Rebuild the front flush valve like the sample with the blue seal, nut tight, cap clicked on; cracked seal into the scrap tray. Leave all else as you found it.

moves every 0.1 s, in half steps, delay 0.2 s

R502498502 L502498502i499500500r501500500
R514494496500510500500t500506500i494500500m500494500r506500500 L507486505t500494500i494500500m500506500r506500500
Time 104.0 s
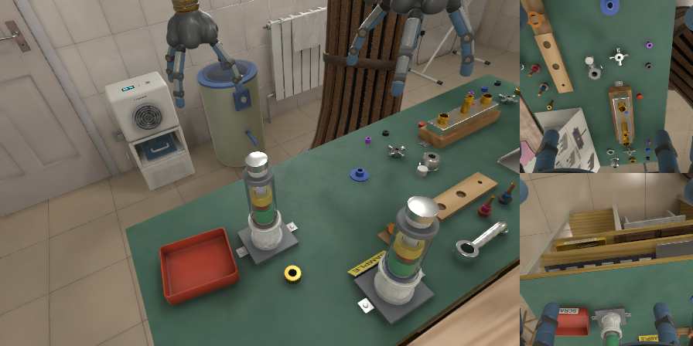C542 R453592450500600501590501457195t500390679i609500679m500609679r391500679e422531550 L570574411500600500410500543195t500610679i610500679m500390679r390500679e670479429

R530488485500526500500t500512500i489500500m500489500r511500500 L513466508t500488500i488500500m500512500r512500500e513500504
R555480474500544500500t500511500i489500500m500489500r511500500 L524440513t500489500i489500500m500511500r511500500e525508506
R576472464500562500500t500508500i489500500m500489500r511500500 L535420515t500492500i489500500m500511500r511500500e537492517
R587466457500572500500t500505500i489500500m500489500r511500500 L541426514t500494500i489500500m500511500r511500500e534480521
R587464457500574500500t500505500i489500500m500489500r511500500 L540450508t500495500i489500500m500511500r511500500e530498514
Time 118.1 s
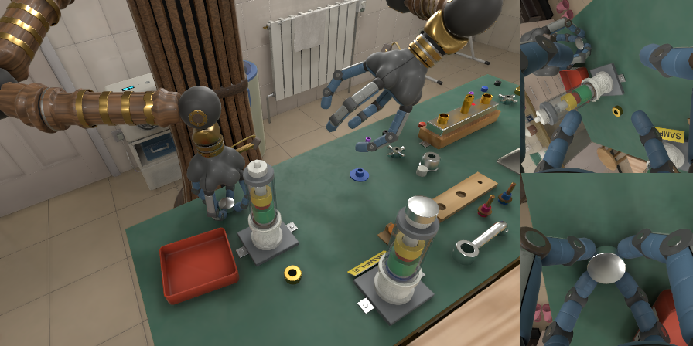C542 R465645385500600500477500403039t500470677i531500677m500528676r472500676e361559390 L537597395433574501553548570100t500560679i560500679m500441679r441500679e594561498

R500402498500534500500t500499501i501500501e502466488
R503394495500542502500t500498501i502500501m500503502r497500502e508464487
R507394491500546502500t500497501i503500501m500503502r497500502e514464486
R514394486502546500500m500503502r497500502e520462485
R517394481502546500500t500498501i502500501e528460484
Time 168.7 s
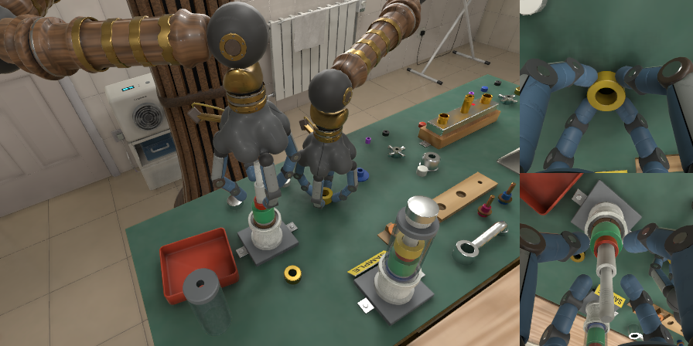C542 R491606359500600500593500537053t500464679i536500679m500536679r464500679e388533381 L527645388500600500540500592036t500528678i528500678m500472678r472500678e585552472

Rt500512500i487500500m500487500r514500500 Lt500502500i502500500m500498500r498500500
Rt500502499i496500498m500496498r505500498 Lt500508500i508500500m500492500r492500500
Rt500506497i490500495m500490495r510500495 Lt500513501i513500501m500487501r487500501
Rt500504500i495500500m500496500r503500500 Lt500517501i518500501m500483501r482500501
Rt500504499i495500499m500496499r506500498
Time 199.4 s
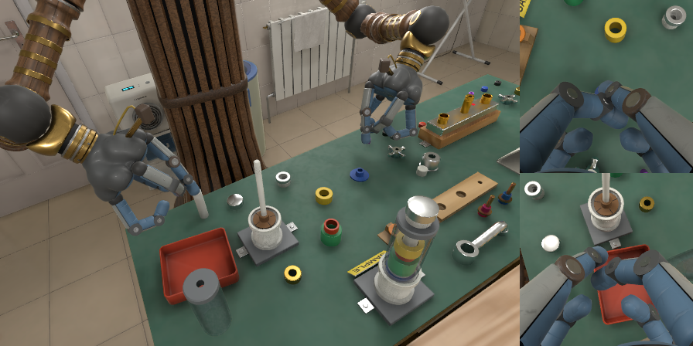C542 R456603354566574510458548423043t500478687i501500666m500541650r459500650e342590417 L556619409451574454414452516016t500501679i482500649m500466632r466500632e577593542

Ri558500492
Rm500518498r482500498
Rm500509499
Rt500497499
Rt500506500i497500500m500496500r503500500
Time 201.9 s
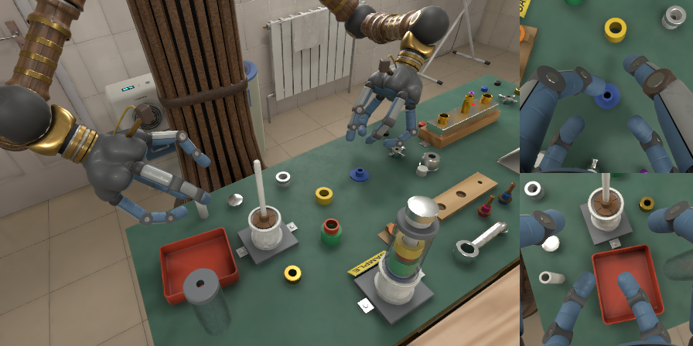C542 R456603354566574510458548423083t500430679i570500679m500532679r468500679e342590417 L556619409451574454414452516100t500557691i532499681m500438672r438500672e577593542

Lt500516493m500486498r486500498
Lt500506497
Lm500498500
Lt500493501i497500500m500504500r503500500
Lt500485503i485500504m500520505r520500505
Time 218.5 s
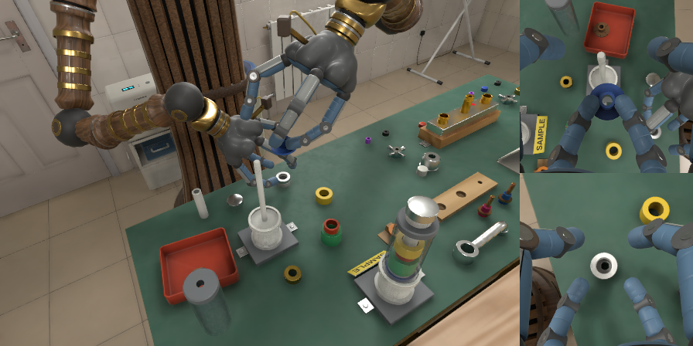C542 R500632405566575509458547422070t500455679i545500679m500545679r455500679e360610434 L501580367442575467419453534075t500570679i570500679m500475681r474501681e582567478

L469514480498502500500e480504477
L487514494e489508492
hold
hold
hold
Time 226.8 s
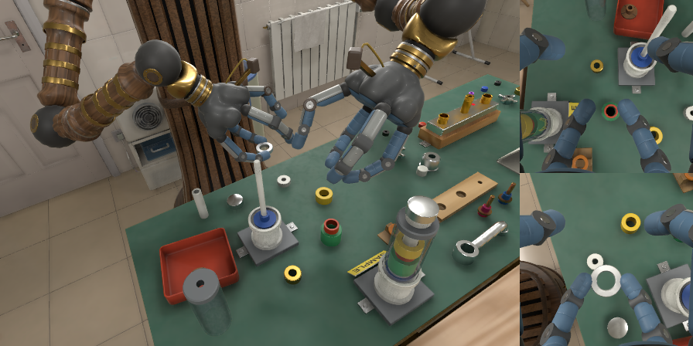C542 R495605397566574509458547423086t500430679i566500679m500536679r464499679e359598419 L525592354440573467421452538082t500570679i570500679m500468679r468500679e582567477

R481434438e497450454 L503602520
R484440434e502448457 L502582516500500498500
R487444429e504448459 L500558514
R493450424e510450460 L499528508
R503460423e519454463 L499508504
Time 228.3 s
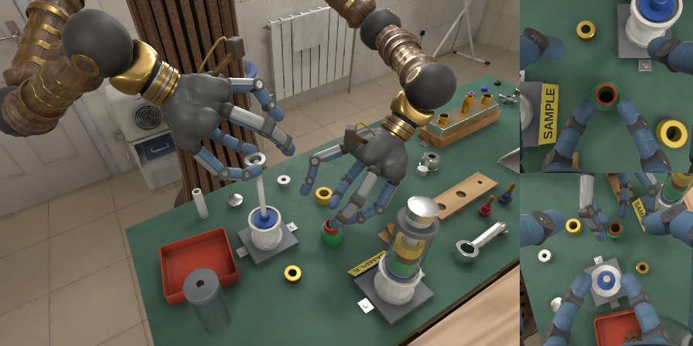C542 R493584360566574510458548423086t500430679i566500679m500536679r464499679e363575398 L528624359441574468421452538082t500570679i570500679m500468679r468500679e577581485

R498506502498500500500 Lt500494500i494500500m500482500r483500500
R500516502498500502500 Lt500489500i489500500
R501530504499500504500 Lt500488500i488500500
R501546504497500507500 Lt500487500i488500500
R500564502e504520512 Lt500499500i497500500m500499500r499500500
R500576502498500502500e501528518 Lt500497499i496500499m500505499r505500499
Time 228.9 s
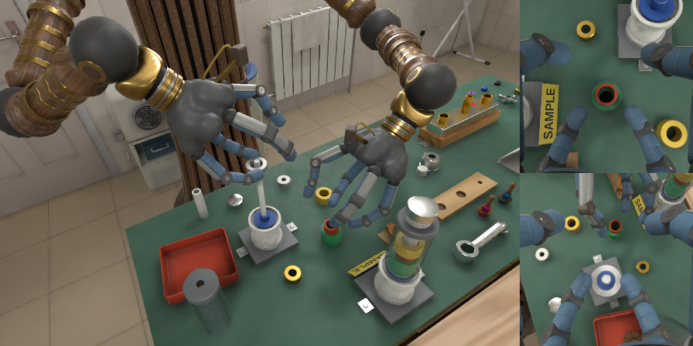C542 R494588360565575509457546422086t500430679i566500679m500536679r464499679e363576399 L528624359441574468421452538088t500560679i561500679m500452679r453500679e577581485

R498582502e502534524 Lt500496500i498500500m499500500r499500500
R498578500e504534526 Li495500500m500499500
R498564502e503528522 Lt500496500
R498548502 Li499500500m501500500r500499500
R496530501 Li498500500m500499500r499500500
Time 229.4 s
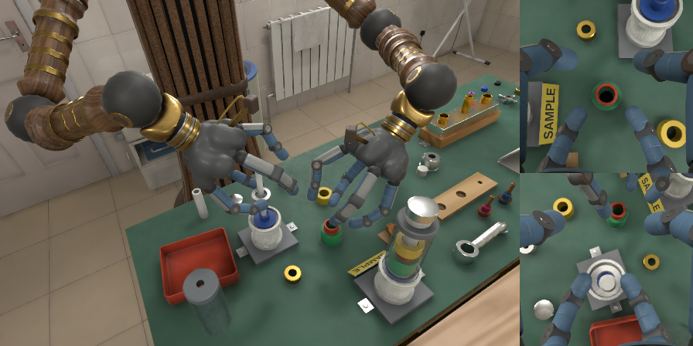C542 R494608360563577509457544422086t500430679i566500679m500536679r464499679e363585405 L528624359441574468421452538080t500551679i553500679m500452678r452500679e577581485

R496520503
R498514502
R498508500
hold
hold
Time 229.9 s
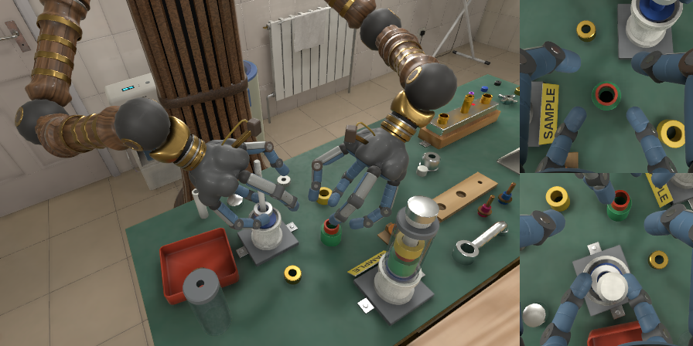C542 R494618360563577508456544422086t500430679i566500679m500536679r464499679e363589408 L528624359441574468421452538079t500549679i550500679m500451679r450500679e577581485

R498498502
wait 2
R498504502
R498508502
R499510504498502502500
R499508504
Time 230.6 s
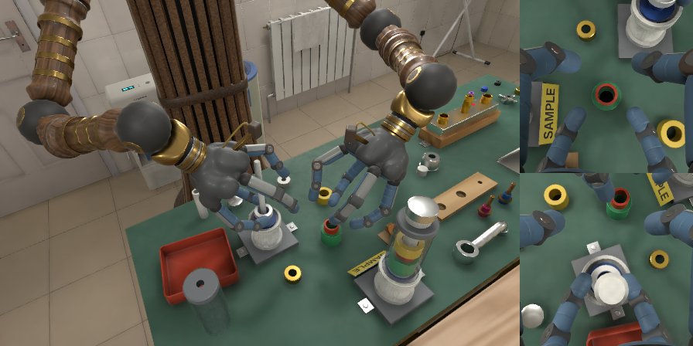C542 R494619360563577508456544422086t500430679i566500679m500536679r464499679e364589409 L528624359441574468421452538079t500549679i550500679m500450679r450500679e577581485

R498502502500500500500
hold
hold
hold
Rt500506500i494500499m500499499r501501499
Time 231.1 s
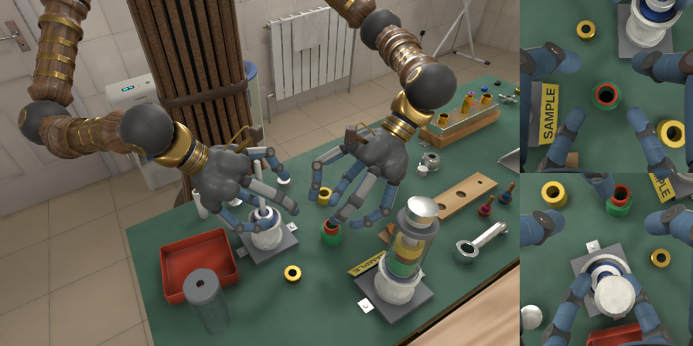C542 R494621360562578508456544422086t500430679i566500679m500536679r464499679e364590409 L528624359441574468421452538079t500549679i550500679m500450679r450500679e577581485

Rt500511500i488500499
Rt500512500i488500499
Rt500512500i488500500m499499500
Rt500512500i488500500r501501500
Rt500512500i490500500
Rt500505500i495500500
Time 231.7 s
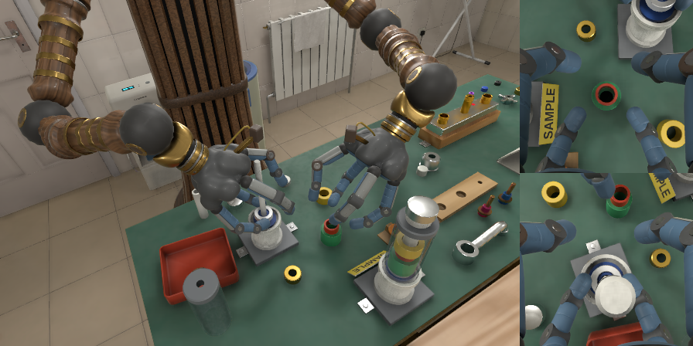C542 R494621360562578508456544422072t500446679i552500679m501537679r464499679e364590409 L528624359441574468421452538079t500549679i550500679m500450679r450500679e577581485

Rt500504500i498500500
R486496502i499500500m499508499r492501499
R464488499t500502500m499509499r491502499
R436480493e460496506
R413474489m500502500r498500500e445494510
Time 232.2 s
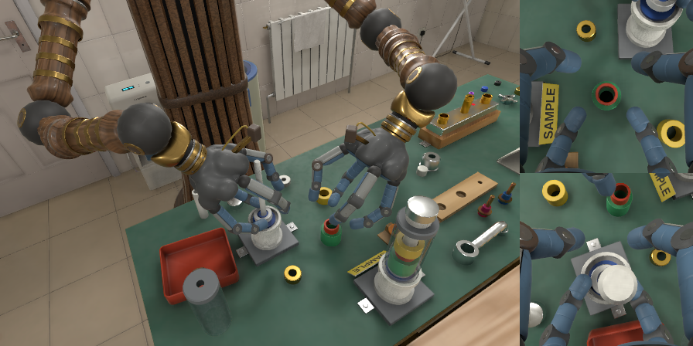C542 R492620360562578508456543422066t500455679i544500679m500541679r460499679e363590409 L528624359441574468421452538079t500549679i550500679m500450679r450500679e577581485

R410474491499494504500m500499500e448488506
R423476501494484511500e462476491
R440482515489474518500r501500500e474462476
R452488529485464524500e485450464
R459492538482458531500e494444458
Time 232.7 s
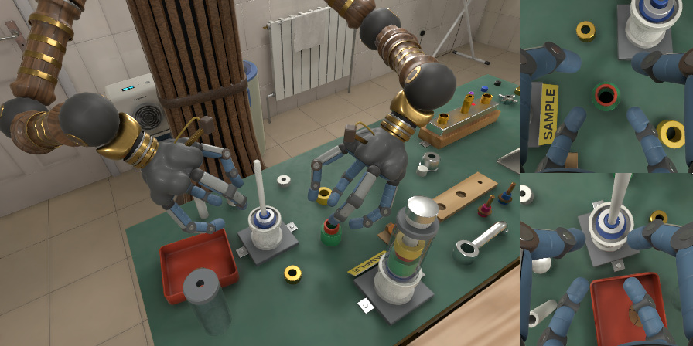C542 R471614359558581509460538417069t500456679i544500679m500544679r456500679e350588412 L528624359441574468421453538079t500549679i550500679m500450679r450500679e577581485

R462492544480458531500e498442458
R462496546482458531500
R461500548483456533500
R463506548481456533500
R465510548480458531500
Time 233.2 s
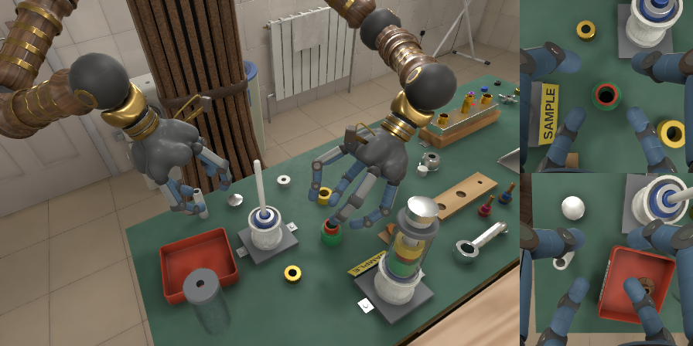C542 R459613369530595511487515402069t500456679i544500679m500544679r456500679e345576404 L528624359441574468421452538079t500549679i550500679m500450679r450500679e577581485

R472518543482460529500
R481528533486464526500e520466475
R489526520491474520500
hold
hold
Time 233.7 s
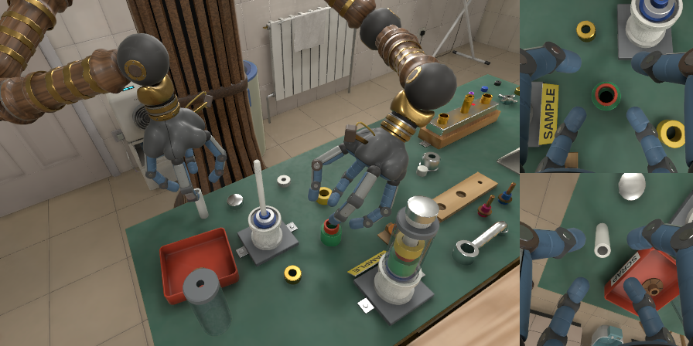C542 R451619380502600501521500402069t500456679i544500679m500544679r456500679e347565397 L528624359441574468421452538079t500549679i550500679m500450679r450500679e577581485

R498498502500500500500
hold
R498504502t500505500i495500500m500495500r505500500
R500510502t500511500i489500500m500489500r510500500
R500520502t500512500i489500500m500489500r511500500
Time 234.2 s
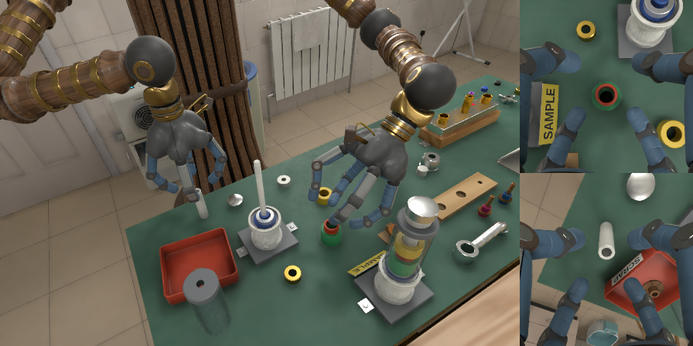C542 R450619380500600500524500403068t500456679i544500679m500544679r456500679e348564396 L528624359441574468421452538079t500549679i550500679m500450679r450500679e576581485

R498530502t500511500i488500500m500488500r512500500
R498532502t500503499i496500499m500496499r504500499
R499526504t500501500i499500500m500499500r501500500
R498518502i499500500m500499500r501500500
R498510500t500504499i494500498m500494498r506500498
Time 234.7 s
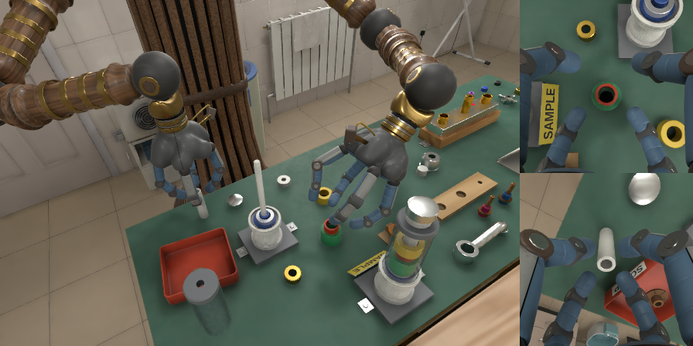C542 R451626380500600500524500403041t500470678i530500678m500530678r470500678e348567398 L528624359441574468421452538079t500549679i550500679m500450679r450500679e576581485

R498506502t500502500i498500500m500499500r501500500
R498502502t500501499i498500499m500498499r502500499
Rt500504498i495500498m500495498r505500498
Rt500499500i501500500m500501500r499500500
Rt500502500i497500499m500497499r503500499
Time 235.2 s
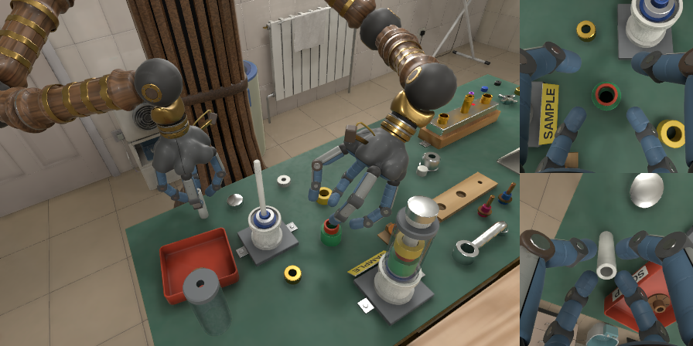C542 R451629380500600500524500403036t500472678i527500678m500528678r472500678e348569399 L528624359441574468421452538079t500549679i550500679m500450679r450500679e576581485

Rt500501502i499500502m500499502r500500502
Rt500508501i493500502m500493502r507500502
Rt500510501i491500502m500491502r509500502
Rt500502499i497500499m500497499r503500499
Rt500507497i490500495m500490495r510500495
Rt500511494i484500491m500484491r515500491
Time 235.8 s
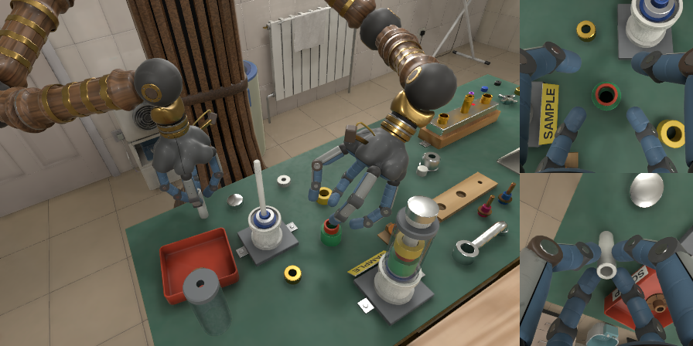C542 R451629380500600500524500403021t500480679i521500679m500521679r479500679e348569399 L528624359441574468421452538079t500549679i550500679m500450679r450500679e576581485

hold
Rt500507497i489500495m501489495r511500495
R498494502
R498484502i489500494e503488491
R500466502500498500500t500508496e504480487
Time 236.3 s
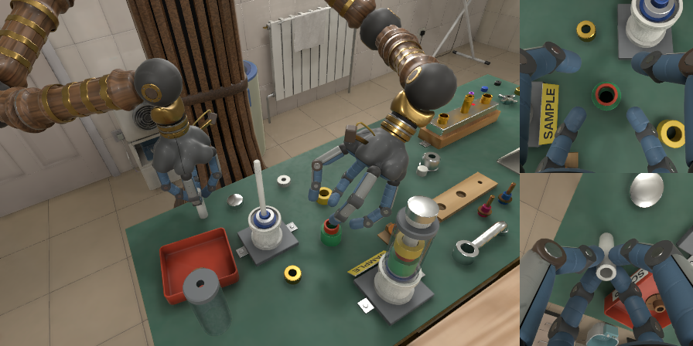C542 R451629380500600500524500403015t500483678i517500678m499518678r482500677e348569399 L528624359441574468421452538079t500549679i550500679m500450679r450500679e576581485

R502446500500492500500e508472483
R508426497500484500500e515460476
R517408493500480500500e523446466
R528400488500478500500e537438462
R538400482500476500500t500509495i487499493m501487493r513501493e547436463
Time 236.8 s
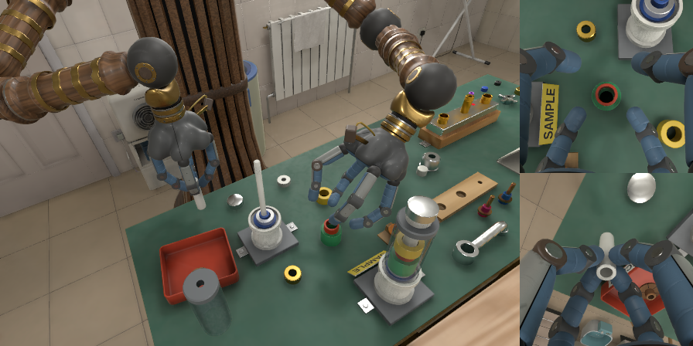C542 R451618379500600500530500405015t500483678i517500678m500518678r482500678e349563395 L528624359441574468421452538079t500549679i550500679m500450679r450500679e577581485

R543404477500476500500t500510495i485499492m501485492r514501492e554436466
R549408477500476500500t500511494i484499491m501483491r516501491e560436469
R555412474500476500500i484500491e565438472
R558416471500476500500e569438476
R562420469500476500500e570436479
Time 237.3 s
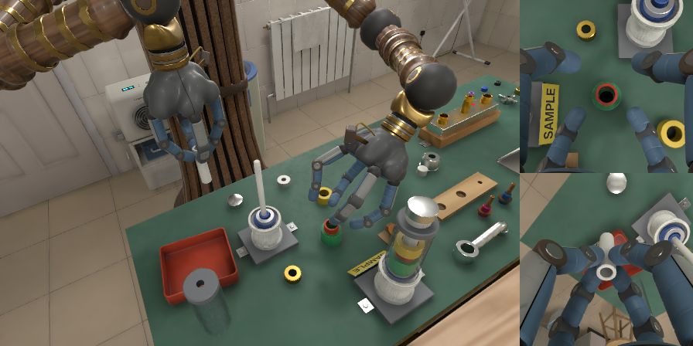C542 R462591374500600500550500414015t500483678i517500678m500517678r482500678e361545385 L528624359441574468421452538079t500549679i550500679m500450679r450500679e576581485

R568424468500476498500e572422483
R572432465498476498500e569394488
R573442463498476498500e570394494 Le497498490
R560466469498480498500e564442498
R539500480498488498500e545492501
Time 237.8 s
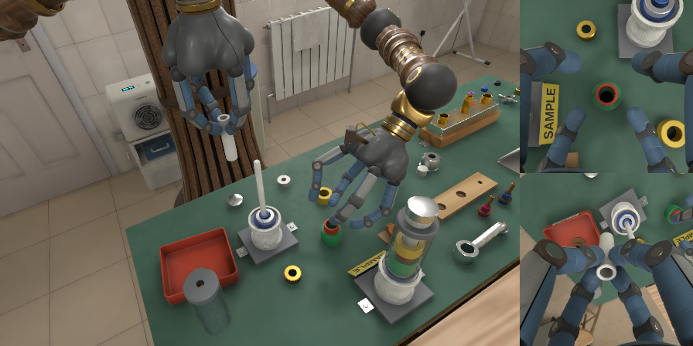C542 R481570364500600501569501428015t500483678i517500678m500517678r483500678e380523380 L528624358441574468421452538079t500549679i550500679m500450679r450500679e576580485

R516514487498494498500e522506501
R501512496e508508501
Rt500509495i486500493m501486492r513501493
Rt500508496i489500494m501489494r510501495
R497500505
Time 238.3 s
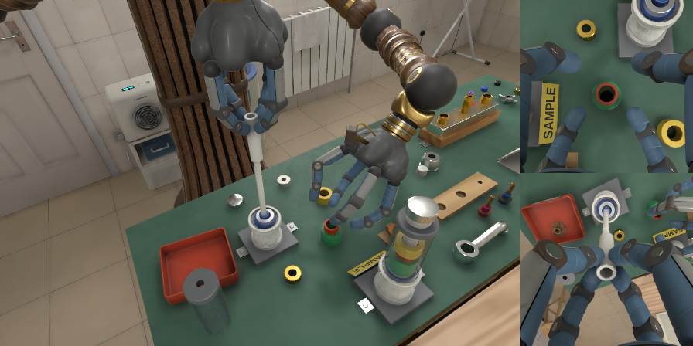C542 R491568359500600500577500436015t500483678i517500678m500517678r483500678e390515380 L528624359441574468421452538079t500549679i550500679m500450679r450500679e576581485

R496504503 L494508499
R496512503 L487526494
R496522503 L481538493
R496532503 L479542493502500498500
R496538503 L483536492
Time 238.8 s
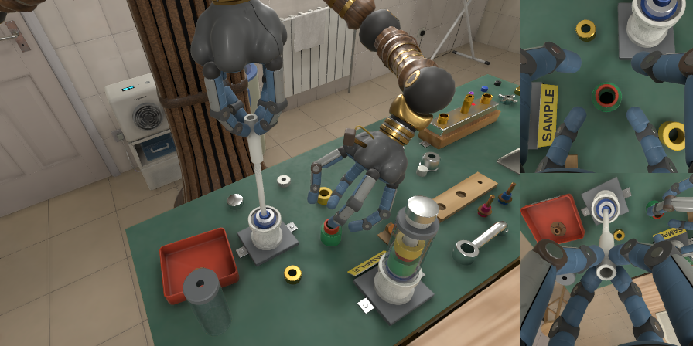C542 R491569359500600500577500436015t500483678i517500678m500518678r482500678e389516380 L527627358441574468421452538079t500549679i550500679m500450679r450500679e575582485

R496540503 L489524496
R498540502e502522502 L491514497
R498540502e504522501 L494508499
R498540500e502522502 L494504501
R496540501e502524502
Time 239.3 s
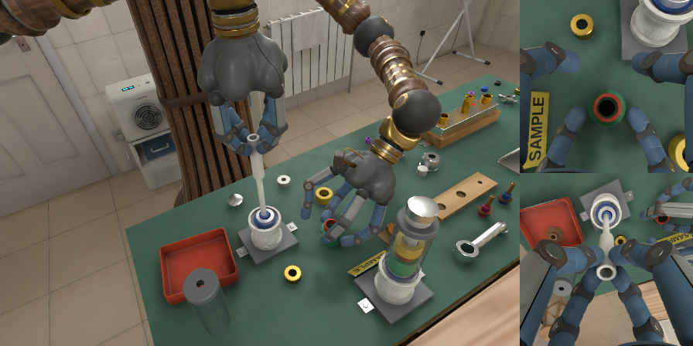C542 R491580359500600500577500436015t500483678i517500678m500518678r482500678e388522380 L524636356441575469420453538079t500549679i550500679m500450679r450500679e571585483

R496540503e500520502
R496542503e502522502 L498498502
R498540500 Le501494494
R498538500
R498538502
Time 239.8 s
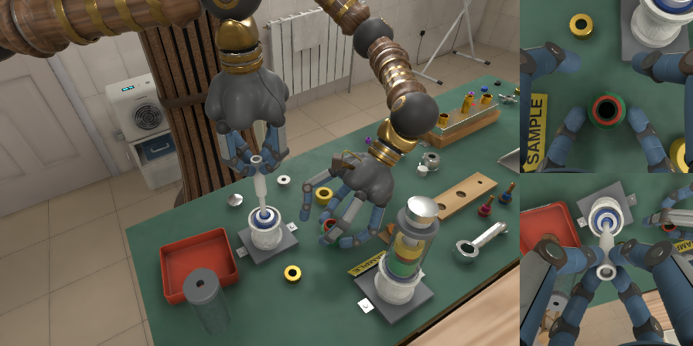C542 R491592359500600500577500436015t500483678i517500678m500518678r482500678e388528380 L523636356441575469420453538079t500549679i550500679m500450679r450500679e571586483

R496540503
R496534503
R498528502
R498518502
R498510502
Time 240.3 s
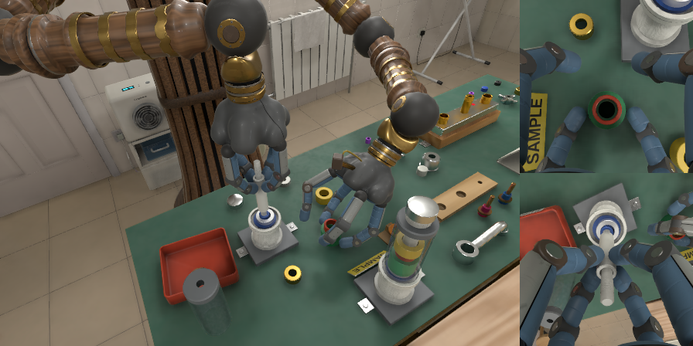C542 R491602359500600500577500436015t500483678i517500678m500518678r482500678e388534381 L523636356441575469420453538079t500549679i550500679m500450679r450500679e572585483

R496504503
hold
hold
hold
Lt500507501i506500501m500503501r503500501
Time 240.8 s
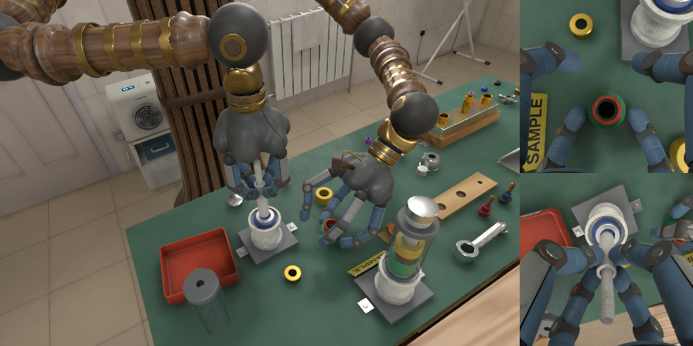C542 R491606359500600500577500436015t500483678i517500678m500518678r482500678e388536381 L523636356441575469420453538079t500549679i550500679m500450679r450500679e572585483

hold
Lt500507501
Lt500506500i505500501m500503501r503500501
R498500500 Lt500506499i505500500m500503500r504500500
Lt500506499m500504500r504500500
R498498502 Lt500506499i504500499m500504499r505500499
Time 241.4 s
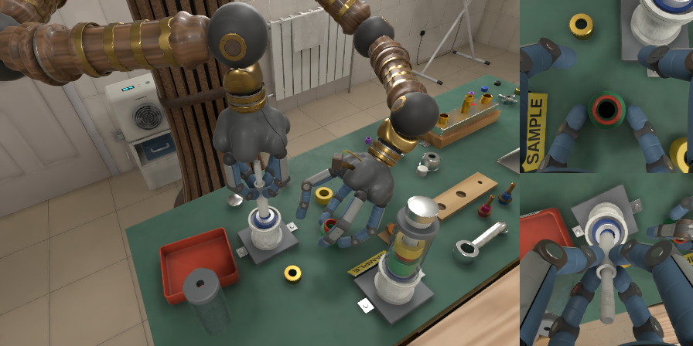C542 R491606359500600500577500436015t500483678i517500678m500518678r482500678e388536381 L523636356441575469420453538086t500559680i557500680m500454680r454500680e572585483

Lt500507500i504500500m500504500r505500500
Lt500506500i505500500m499504500r505499499
Li505500500m498504500r506499499
Li504500500m498506499r506498498
Li504500500m497506498r506497498
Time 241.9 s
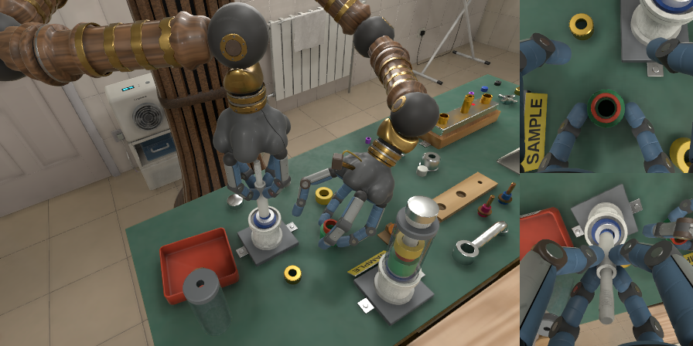C542 R491606359500600500577500436015t500483678i517500678m500518678r482500678e388536381 L523636356441575469420453538092t500569679i563500679m501457680r458501680e572585483

Rt500506497i492499496m501491495r508502496 Li504500500m496507498r507495498
Rt500502499i497500499m500497499r503501499
Rt500499500i501500500m500501500r499500500
Rt500499500i501500500m500501500r499500500
Rt500498499i502500499m500501499r498500499
Rt500498500i502500500m500502500r498500500
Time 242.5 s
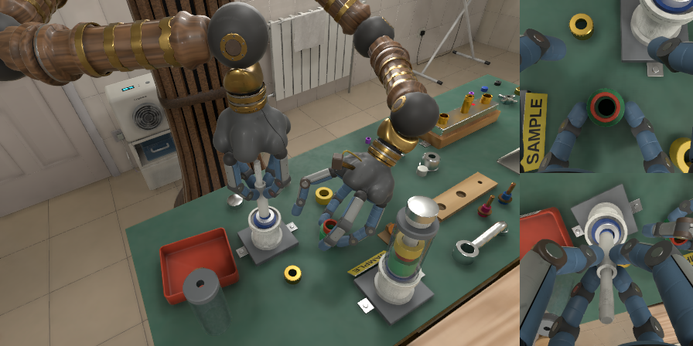C542 R491606359500600500577500436018t500482679i519500679m500519679r481500678e388536381 L523636356441575469420453538092t500570679i569500679m501458680r460501680e572585483

Rt500494500i506500500m500506500r494500500
Rt500494500i506500500
Rt500495500i505500500
hold
R496496503r499500501
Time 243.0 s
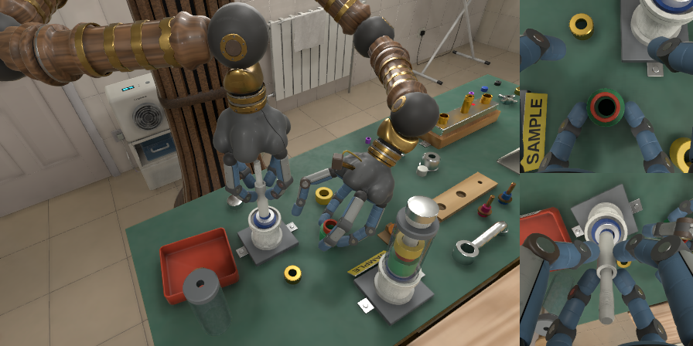C542 R491606359500600500577500436030t500475678i524500678m500525679r476500678e388536381 L523636356441575469420453538092t500570679i569500679m501458680r460501680e572585483

R496478503 L498490502
R498454500 L498478502
R498426500e507462495 L498462502
R496410501e505448493 L496446501
R494414499500496500500 L492426501
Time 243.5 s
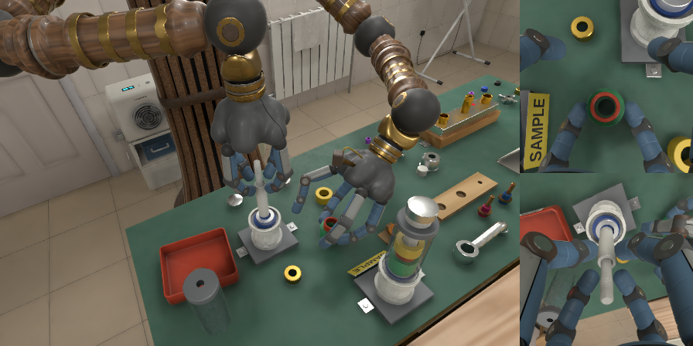C542 R491599359500600500577500436032t500474678i526500678m500526679r474500679e388534381 L523634356441575469420453537092t500570679i569500679m501458680r460501680e572584483

R490434489500490500500 L488414502e516466485
R478462463500478500500 L484410502e516460483
R462488435500466500500 L480410501e515462480
R452508420500458500500 L472412500e513466478
R451520414500456500500 L466414501e509466476
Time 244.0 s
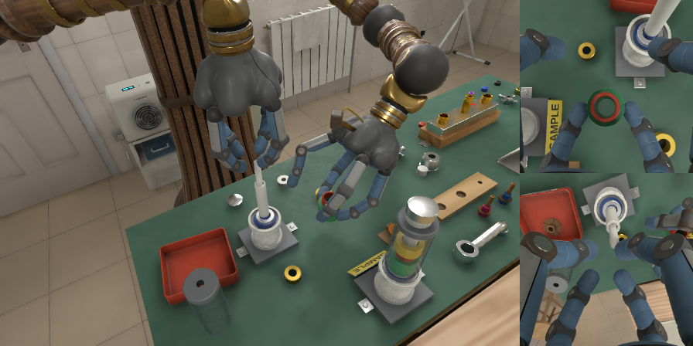C542 R488582353500600499584500446032t500474678i526500678m500526679r474500679e387522380 L521613356442575468420453537092t500570679i569500679m501458680r460501680e577577481

R453528418500456500500 L462416502e506466475
R454534420498454500500 L458418504e504466471
R454540422498454500500 L452422505e502468469
R456544424498456498500 L446426504e497468466
R459554431496456499500 L440430503e495468464
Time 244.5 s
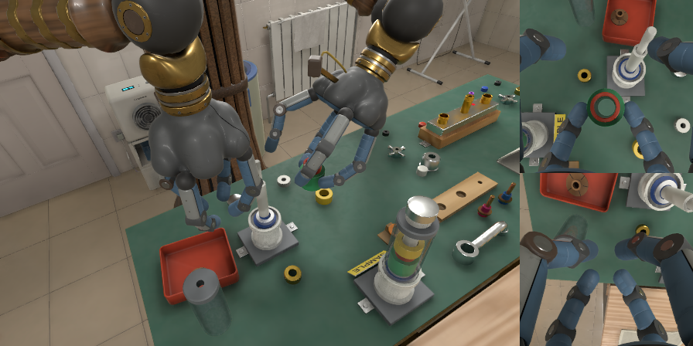C542 R475589330500600501599500486032t500474678i526500678m500526679r474500679e382524380 L511590356442575469420453537092t500570679i569500679m501458680r460501680e580568476

R465562441496456501500 L432436502e490470463
R476558461496466501500 L426448505e484478462
R489544481498478500500 L428464505e483486466
R495526497498488500500 L446492504e482500476
L468514503e486512490
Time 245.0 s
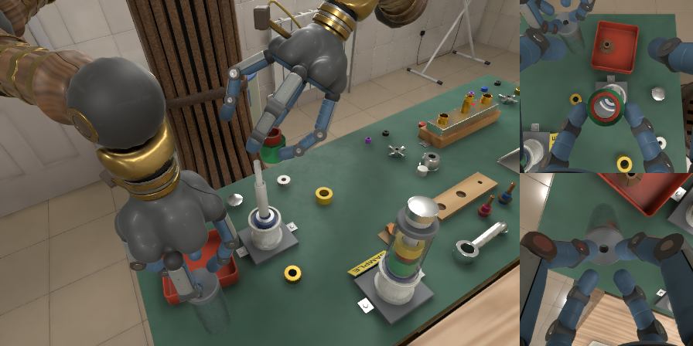C542 R466604315500600501597500522032t500474678i526500678m500526679r474500679e384529380 L494573357442575469420453537092t500570679i569500679m501458680r460501680e579560467

L486514504
hold
hold
hold
hold
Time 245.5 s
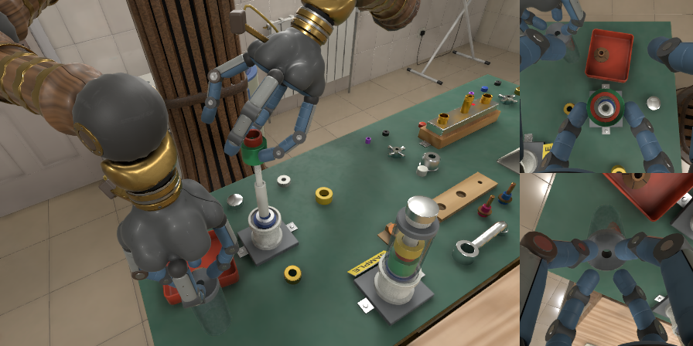C542 R466606314500600500597500526032t500474678i526500678m500526679r474500679e384531380 L488575357441575469420453538092t500570679i569500679m501458680r460501680e577560464

hold
R499498504
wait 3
Rt500494500i506500500m500507500r494500499 L498508502
Rt500488500i512500500m500512500r488500499 L498518502
Rt500484500i516500500m500516500r483500500 L498530502
Ri513500501m500513501 L500540502502500498500
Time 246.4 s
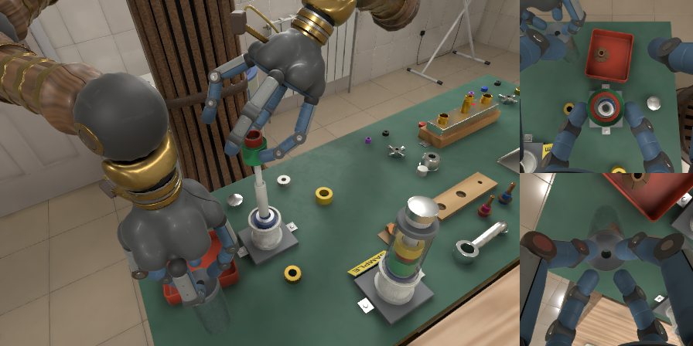C542 R466607314500600500597500526035t500472678i527500678m500527679r473500679e384531380 L488576357441575469420453538092t500570679i569500679m501458680r460501680e576561465

L500548502
Rt500498500 L498550502e493522509
Rm500501500 L499552504e493522509
Ri501500500 L501550504e491524509
L500550502
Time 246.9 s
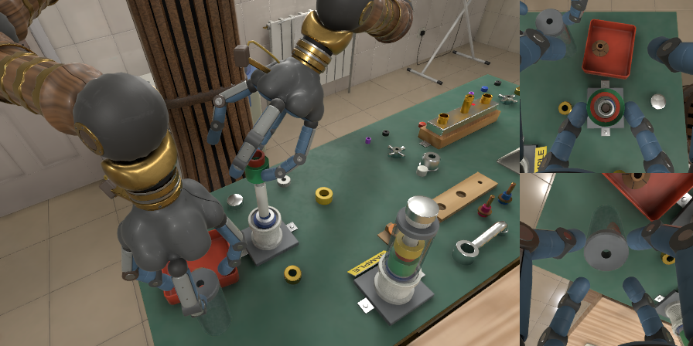C542 R466607314500600500597500526068t500456678i543500679m500544679r456500679e384531380 L488588357442575470420453537092t500570679i569500679m501458680r460501680e575567467

L498550502
L498552502
L498550502
L498548502e489518506
L500544502e491514505
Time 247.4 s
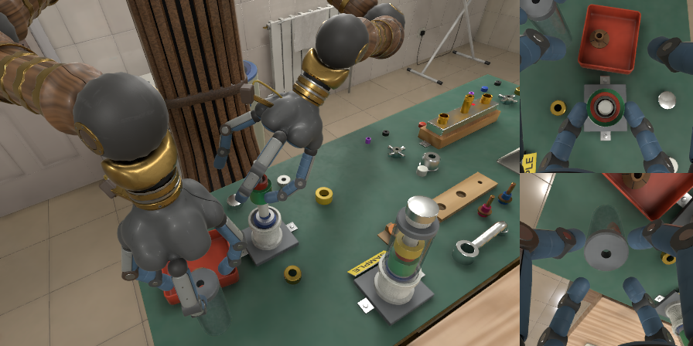C542 R466607314500600500597500526068t500456678i544500679m500544679r456500679e384531380 L488602358442575470420453537092t500570679i569500679m501458680r460501680e572574471

L500536502e492514503
L498524502
L498514502
L498508502
hold
